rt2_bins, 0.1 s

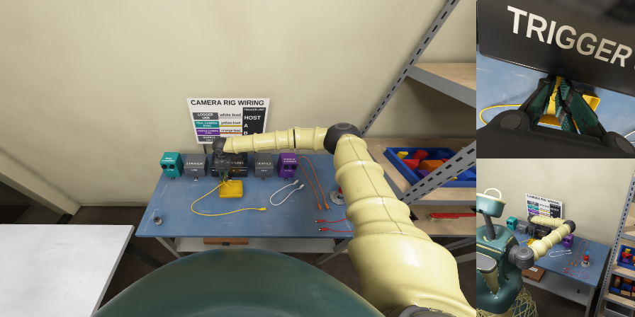R 694 80 56, 0 0 -100, -2 -100 0, 11. Base. Camera 130 0 781, 70 0 -72, 0 -100 0

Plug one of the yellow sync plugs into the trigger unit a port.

0 129 128 128 128 129 128 255 128 128 128
